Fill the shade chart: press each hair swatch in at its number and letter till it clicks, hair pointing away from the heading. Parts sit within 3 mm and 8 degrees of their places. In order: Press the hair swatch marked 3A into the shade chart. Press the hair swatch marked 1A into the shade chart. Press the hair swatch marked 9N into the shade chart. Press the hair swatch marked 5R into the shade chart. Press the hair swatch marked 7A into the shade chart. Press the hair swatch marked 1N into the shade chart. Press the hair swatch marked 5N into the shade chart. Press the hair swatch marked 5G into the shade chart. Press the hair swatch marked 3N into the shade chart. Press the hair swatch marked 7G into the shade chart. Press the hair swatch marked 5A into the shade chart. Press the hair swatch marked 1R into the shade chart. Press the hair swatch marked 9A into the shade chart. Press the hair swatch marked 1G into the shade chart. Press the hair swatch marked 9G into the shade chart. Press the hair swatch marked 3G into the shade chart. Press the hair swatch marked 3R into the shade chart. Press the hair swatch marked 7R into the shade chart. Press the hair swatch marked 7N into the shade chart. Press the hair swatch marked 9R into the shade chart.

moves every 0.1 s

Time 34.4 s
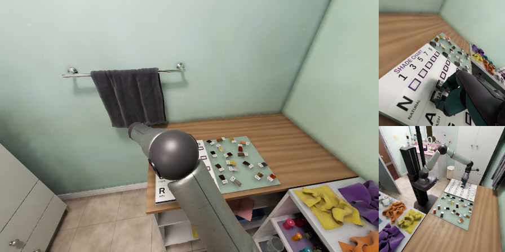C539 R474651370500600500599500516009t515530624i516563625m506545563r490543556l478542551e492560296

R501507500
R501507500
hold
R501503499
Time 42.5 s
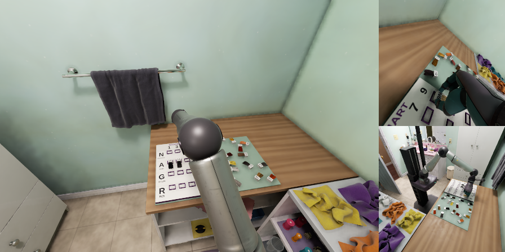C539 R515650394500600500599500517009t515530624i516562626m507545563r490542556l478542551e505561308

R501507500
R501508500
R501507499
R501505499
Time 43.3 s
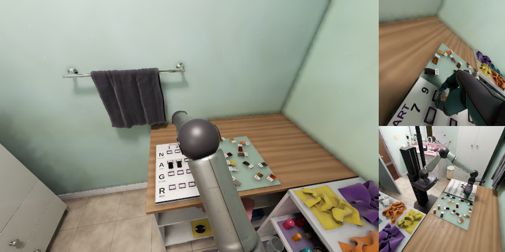C539 R515653395500600500599500513009t515530624i516562626m507545563r490542556l478542551e505563310

R501511499t507543478i508459476
R501515499t507543477
R501517499r500500499l500500499
R501519499t506542478i509459476m500501499
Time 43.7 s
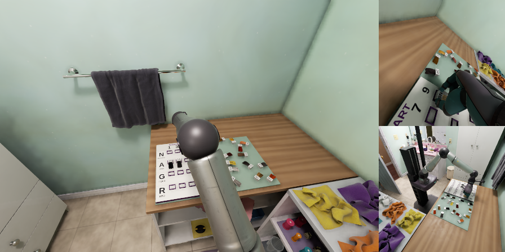C538 R515654396500600501599500513007t515532623i515562625m507544563r490543557l478542552e504563311

R501519499
hold
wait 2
R502510498t503522492i504477491
R502502498t501500500i500499500
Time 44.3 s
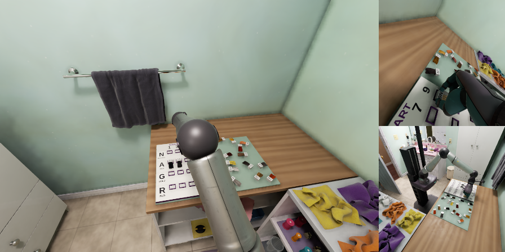C538 R515654396500600501599500513007t514532623i515563625m507545562r490543556l478542551e504564312

R501499498t500498500i500502500
R501495498t500497500i500505500
R501486499t500497500i500505500
R503478499
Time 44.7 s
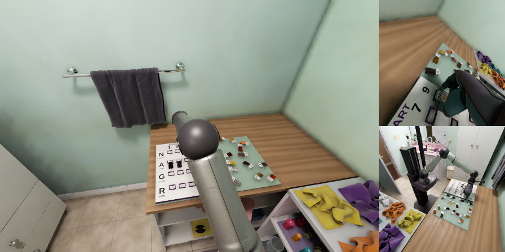C539 R515653395500600500599500513014t514527624i515567625m507545562r490543556l478542551e505563310

R511476500500502500500i500501500
R523480501500503500500t500498500m500499505r500498503l500499501
R544486503500506500500m500499506r500498506l501498505
R562489504500508500500m499500506r500498506l500498504
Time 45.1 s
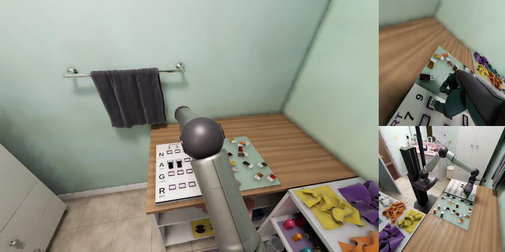C539 R521647395500600500599500510016t514525624i515568625m507544566r490541559l478541552e507561309

R576493505500510500500i500501501m499500506r500500503l501498504
R583496506500511500500t501500501m500499505r500500502l501499504
R585499506500512500500m500499504r500499503l501500504
R585501507500512500500m500500502e532509519
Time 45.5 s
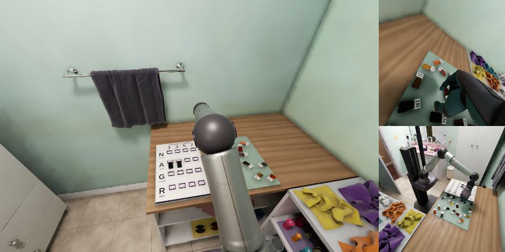C539 R544645397500600500600500499017t515525624i515569626m506543572r490540563l479539558e515561312

R577503506500511500500m500500502r500500502
R567503505501509500500r500501502l500500501
R553505503501507499500
R541505502501505499500
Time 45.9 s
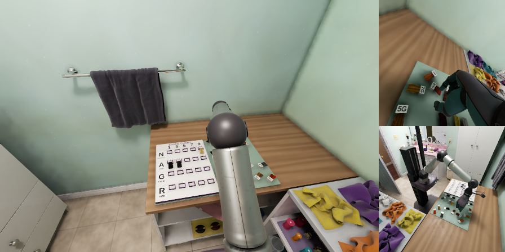C539 R564646399499600500599501489016t515525625i515569626m506543574r490540566l479539559e523564318

R528506501
R518507501500502500500
R509508500
R505508500
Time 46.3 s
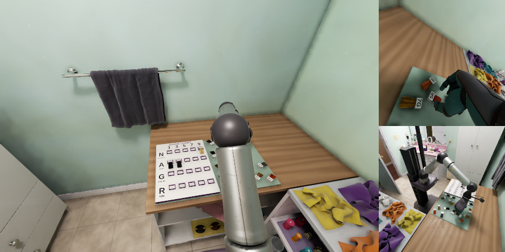C539 R573648400500600500599500486016t515525625i515569626m507543574r490540566l479539560e526566320

R502507499
R501506499
hold
R500502499
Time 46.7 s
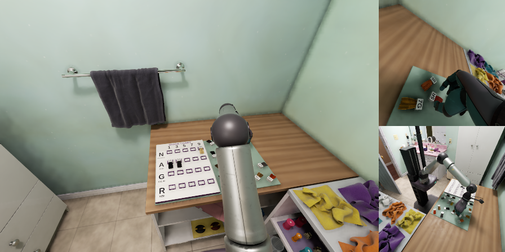C539 R573650400500600500599500485016t515525625i515569626m507543574r490540566l479539560e526566321

hold
hold
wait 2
R501505502
R501511505
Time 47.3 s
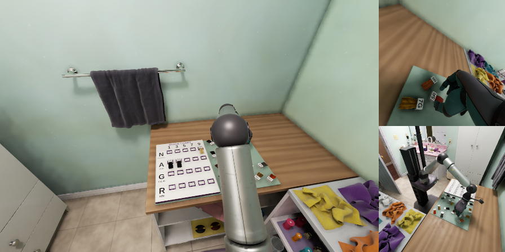C539 R573651400500600500599500485016t515525625i515569626m507543574r490540566l479539560e526567321

R501515506
R501515505
R500511502
Rt500506500i500493500
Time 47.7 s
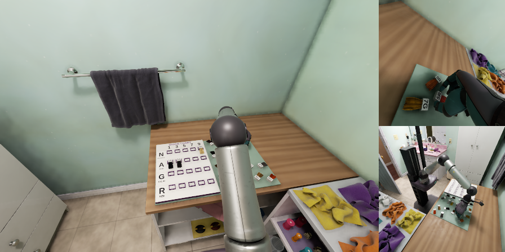C539 R574656402500600500599500485016t515525625i515569626m507543574r490540566l479539560e526570324

R500503499
Rt500506500i500492500
Rt500501499i500496499
Rt500507498i501491497m500500499r500500499l500500499
Rt501513496i502486495m500500497r500500497l501500497
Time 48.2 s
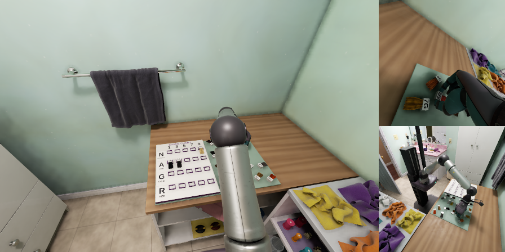C539 R574656402500600500599500485010t515528625i515563626m507543574r490540566l479539560e526570324

Rt502518495i503484495
Rm500500497r500500497
Rt501517495m500500497r500500497l501500497
R501498500m500500497
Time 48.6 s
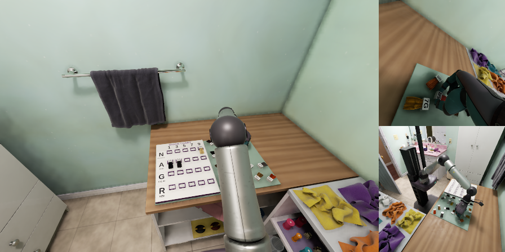C539 R573656402500600500599500485008t515530624i516563626m507544571r490540562l479539556e526570324

R501489500m500500497r500500497
R499479498i502484494m500500497r500500497l500500498
R492469491500499500500
R481465482500498500500t502516495m500500497r500501497l500500498
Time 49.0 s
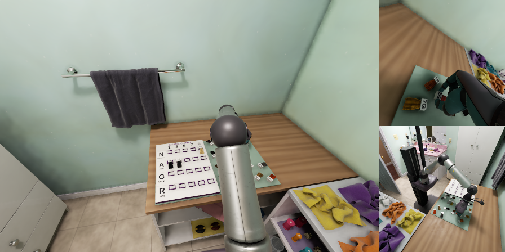C539 R573653402500600500599500485008t515530624i516563626m507544567r490540559l479539554e526568322

R464468467500496500500
R449473454500494500500i502484495m500500497l500501499
R437482444500492500500e480458443
R431489438500491500500m500501498r500501499l500501499
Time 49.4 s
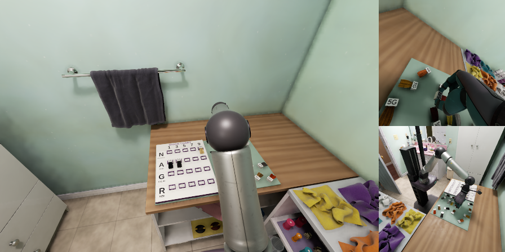C539 R560643390500600501600500491008t515530624i515563626m507544564r490541557l479540552e520556309

R429495436499491500500
R428498435499490500500
R429500435499491500500r499501499l500501499
R429500435499491500500
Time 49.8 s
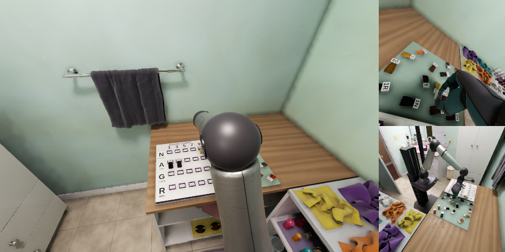C539 R538642371500600500600500501009t515530624i515563626m507545563r490542556l478541551e516547291

R429501435499491500500
R430503436500491500500
R436505441500492500500
R445506449500493500500
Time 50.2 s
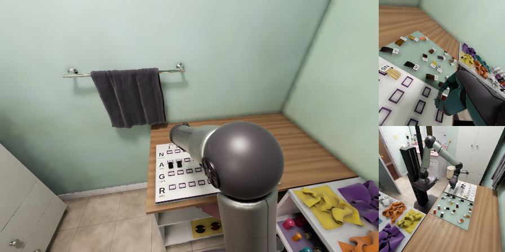C539 R516643352500600501599499510009t515530624i515563626m507545563r490542556l478542551e517542278

R457508459499494501500
R467509469499495501500
R479511479
R486512487
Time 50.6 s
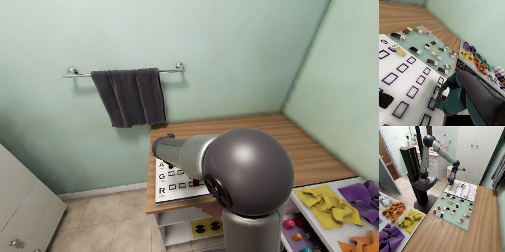C539 R504645341500600500599500516009t515530624i515563626m507545563r490542556l478542551e516541274

R493512493
R497511496
R500508498
R501506499
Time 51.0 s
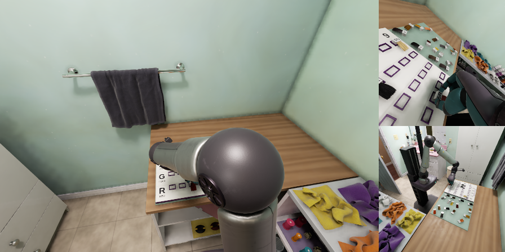C539 R502649339500600500599500516009t515530624i515563626m507545563r490542556l478542551e514542275

hold
hold
hold
hold
R501502500
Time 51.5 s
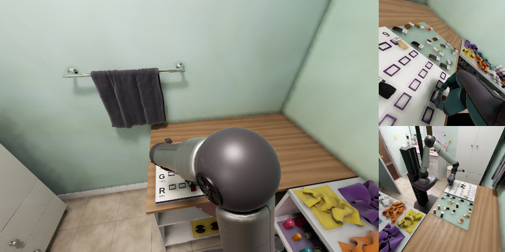C539 R502650339500600500599500516009t515530624i515563626m507545563r490542556l478542551e514542275

R501505500500501500500
R501508500
R501509500
R501507500
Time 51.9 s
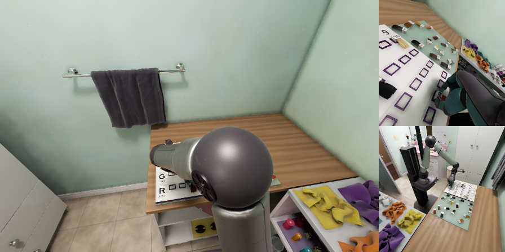C539 R502652339500600500599500516009t515530624i515563626m507545563r490542556l478542551e513543277

R501505499
hold
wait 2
R501503499t503526490i505473489m500500501r500500501l500500501
R501506499t505539480i508461478
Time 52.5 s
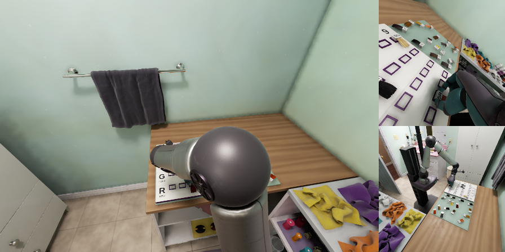C539 R502653339500600500599500516008t515531624i515563625m507545563r490542556l478542551e512543277

R501509499t506542477i509458475
R501512499r500501500
R501514499m500500499r500501499l501500499
R501516500
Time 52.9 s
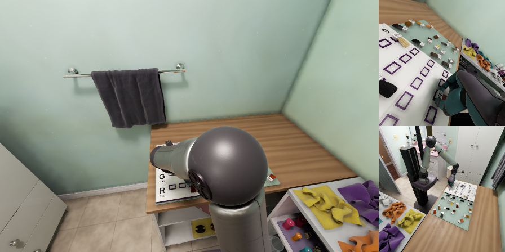C538 R502654340500600501599500516006t515533623i515564625m507545563r490543556l478542551e511543278

Ri509457475
hold
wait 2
R502507500t502522492i504476491
R502501500t500499500i500499500
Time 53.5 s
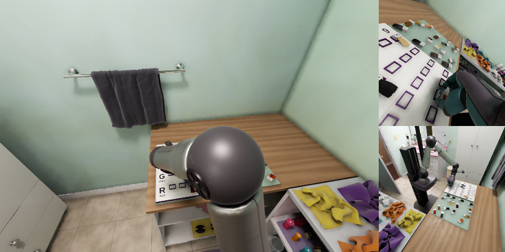C538 R502654340500600501599500516007t515532623i515564625m507545563r490543556l478542551e511544278

R502498500t500498500i500502500
R502495499t500497500i500505500
R502488499
R503480499
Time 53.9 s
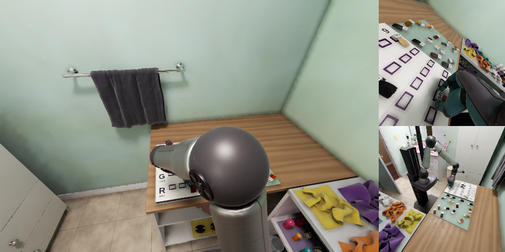C539 R502653339500600500599500516013t514528623i515568625m507545563r490543556l478542551e512543277

R512478500500496500500i500499500
R525480502500490500500t500497500i500499500m500499504r500499502l500499501
R548485505500481500500t501497501m500499506r500498506l500498505
R568489507500474500500i500501500r500499504l500499504
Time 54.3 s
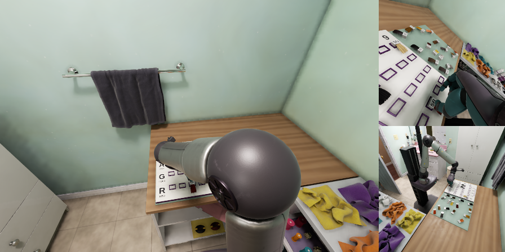C539 R508647340500600500597500524014t515527623i515567625m507544566r490542558l478540552e519541272

R583493508500468500500m499500506r500497504l501498504
R588497508500465500500m499500502r500498504l501499504
R583501507501466500500m500500502l501499504
R573504505501470499500m500500502l500501503
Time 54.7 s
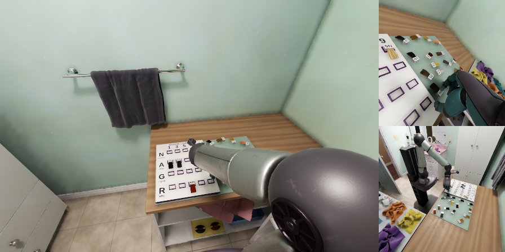C539 R530645343499600499586501551016t515525624i515569625m506543570r490539563l479539557e533538261

R558505504501476499500m500499503r500500502l500500501
R544506503501482499500m500500502r500501501l500500501
R531506502501488500500m500500502r500501501
R520507501500493500500r500501501
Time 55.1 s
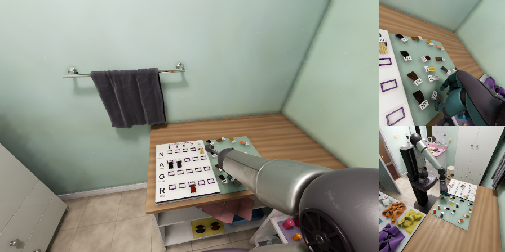C539 R549647345500600500569500572015t515525624i515569625m506543573r490540565l478539559e536538256

R511508500500496500500m500501502
R505509500m500501501
R502508500
R501506500
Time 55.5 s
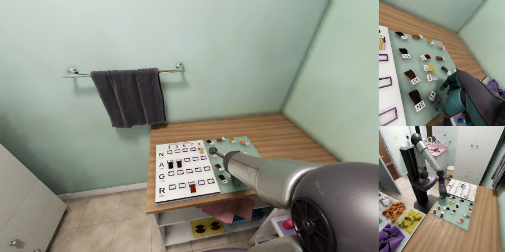C539 R551650345500600500566500575016t515525624i515569625m506543574r490540566l478539560e535538258

hold
hold
hold
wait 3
R500501500
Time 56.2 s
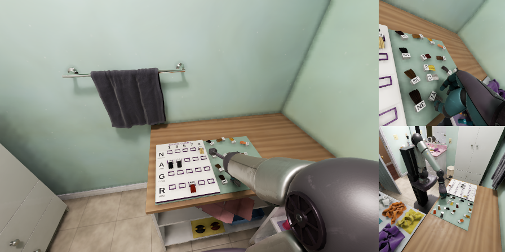C539 R551651345500600500566500575016t515525624i515569625m506544574r490540566l478539560e534538259

hold
hold
hold
hold
R497505502
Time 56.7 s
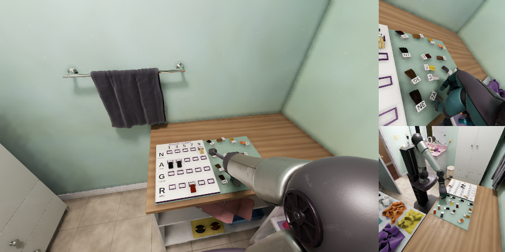C539 R551651345500600500566500575016t515525624i515569625m506544574r490540566l478539560e534538259

R495511504
R495515505
R496515503
R498511502
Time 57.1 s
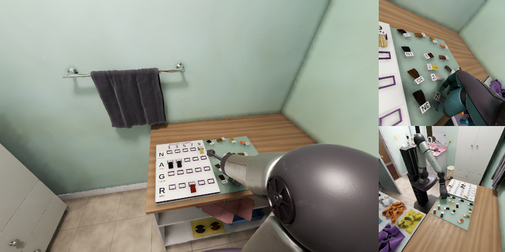C539 R550655346500600500566500575016t515525624i515569625m506544574r490540566l478539560e531538264

Rt500504500i500497500
R500503500
R501502499
Rt500503500i500497500
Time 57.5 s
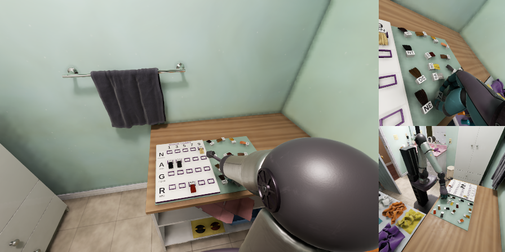C539 R549657346500600500566500575011t515529624i515566625m506544574r490540566l478539560e530538266

Rt500503500
Rt499500500i500497500
Rt500503499
Rt500509497i501491497m500500497r500500497l501501498
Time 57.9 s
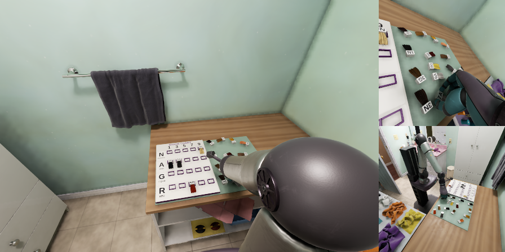C539 R550657346500600500566500575010t515530624i515565625m506544574r490540566l478539560e530538266

Rt501515496i502487496
R500498500i502487496m500500497r500500497l501500497
R500489500i502487496m500500497r500500497l501500497
R499478501501501500500m500500497r500500497
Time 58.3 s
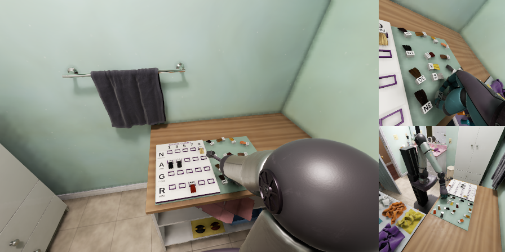C539 R550655346500600500567500575008t515531624i516564625m507544570r490540562l479539556e531538265

R493469505501504500500m500500497r500500497l500500498
R485465511500507500500m500500497r500500497l500500498
R470468521500514500500
R456474530500520500500m500500497r500501497l500501498
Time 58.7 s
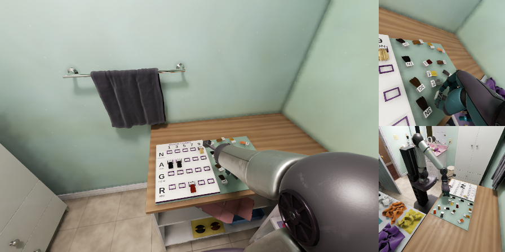C538 R544645351500600501573499568008t515531624i516564625m507544567r490540559l479540554e533538261

R445483537500525500500
R439490541500527500500m500500497l500501498
R437497542500528500500
R438502541500527501500t502514496m500501498r499501499l500501499
